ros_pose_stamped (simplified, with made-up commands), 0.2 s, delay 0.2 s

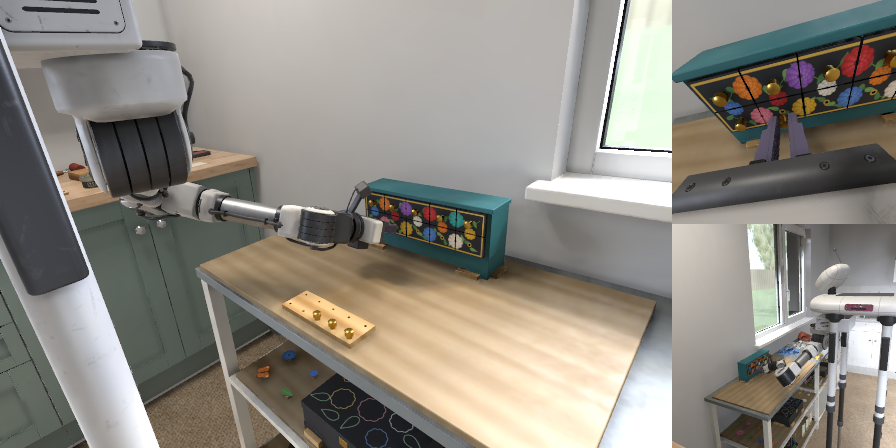R 732 27 91, 94 0 -34, 0 -100 0, 13. Base. Camera 99 -490 427, 63 69 -36, 71 -70 -8
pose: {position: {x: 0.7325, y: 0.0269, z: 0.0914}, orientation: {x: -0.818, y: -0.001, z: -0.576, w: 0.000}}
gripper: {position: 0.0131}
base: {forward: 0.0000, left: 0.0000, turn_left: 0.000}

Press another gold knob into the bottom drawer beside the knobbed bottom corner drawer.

pose: {position: {x: 0.7379, y: 0.0276, z: 0.0912}, orientation: {x: -0.818, y: -0.002, z: -0.576, w: -0.002}}
gripper: {position: 0.0004}
base: {forward: 0.0001, left: 0.0000, turn_left: 0.000}
